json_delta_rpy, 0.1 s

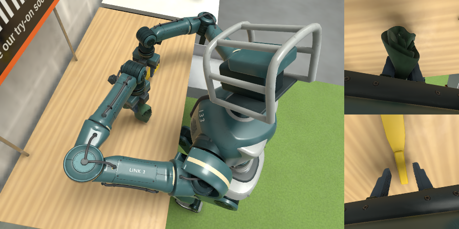R 453 -148 207, 0 1 -100, -99 -11 0, 45. L 363 66 275, -1 1 -100, -6 -100 -1, 21. Base. Camera 105 405 1002, 15 -46 -88, -88 -47 9

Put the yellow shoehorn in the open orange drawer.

{"right": {"position": {"x": 0.3, "y": 1.5, "z": -10.6}, "rotation": {"roll": 0.0, "pitch": 0.0, "yaw": -1.0}, "grip": 0.47}, "left": {"grip": 0.10}}
